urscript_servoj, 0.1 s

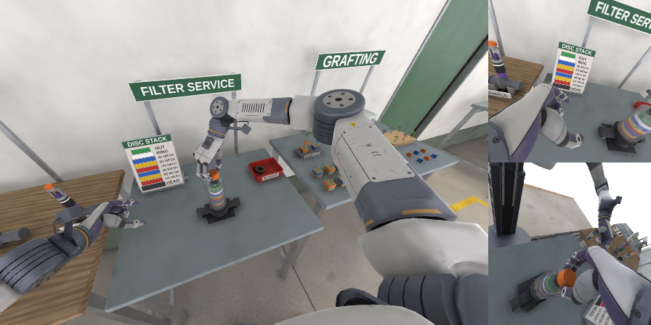R joints 101 23 -110 69 143 -77 -89, 559 -64 237, 0 -1 -100, -56 83 -1, 29, tips 14 24 124, 24 68 125, 6 68 125, -10 43 56, -22 42 51. L joints 25 69 -42 127 32 -38 103, 515 192 193, 26 -72 -64, -94 -33 -1, 49, tips 15 -3 124, 15 -90 126, 6 -43 74, -10 -40 66, -21 -39 60. Torso joints 729. Base. Camera 130 -29 649, 71 -26 -65, -34 -94 0
servoj([1.7662, 0.4036, -1.9152, 1.2072, 2.4883, -1.3362, -1.5527]) # right
rq_move(179) # right
set_thumb([0.014, 0.024, 0.124]) # right
set_index([0.024, 0.068, 0.125]) # right
set_middle([0.006, 0.068, 0.125]) # right
set_ring([-0.010, 0.043, 0.056]) # right
set_little([-0.022, 0.042, 0.051]) # right
servoj([0.4396, 1.2056, -0.7344, 2.2252, 0.5563, -0.6582, 1.8055]) # left
rq_move(125) # left
set_thumb([0.015, -0.003, 0.124]) # left
set_index([0.015, -0.090, 0.126]) # left
set_middle([0.006, -0.043, 0.074]) # left
set_ring([-0.010, -0.040, 0.066]) # left
set_little([-0.021, -0.039, 0.060]) # left
set_torso([0.729])
set_base([0.000, 0.000, 0.0000])

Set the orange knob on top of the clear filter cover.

servoj([1.8609, 0.5458, -2.0122, 1.4815, 2.4144, -0.9169, -1.0429]) # right
rq_move(217) # right
set_thumb([0.019, 0.041, 0.120]) # right
set_index([0.022, 0.058, 0.123]) # right
set_middle([0.006, 0.061, 0.123]) # right
rq_move(126) # left
set_thumb([0.015, -0.002, 0.124]) # left
set_base([0.000, 0.000, -0.0001])
